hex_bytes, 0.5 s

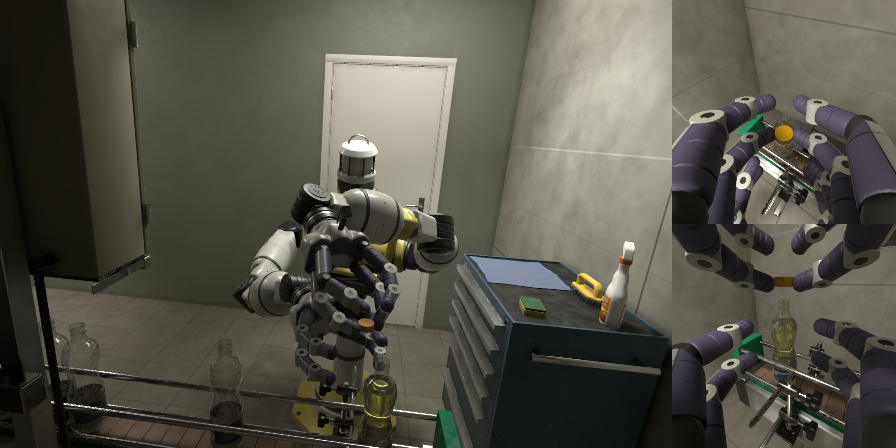R 62 447 651, 44 1 -90, -90 0 -44, 90, tips 29 -58 235, 29 58 234, -29 58 235, -29 -58 235. L 80 327 614, 40 43 -81, -90 0 -44, 25, tips 29 25 235, 29 -25 235, -29 -25 235, -29 26 235. Camera 632, 1 25 97, 100 -6 0

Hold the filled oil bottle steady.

75981389D8008008008D180080080080080080080080080080080080088A8019A5800800800E068008008008008008008008008008007F97EB
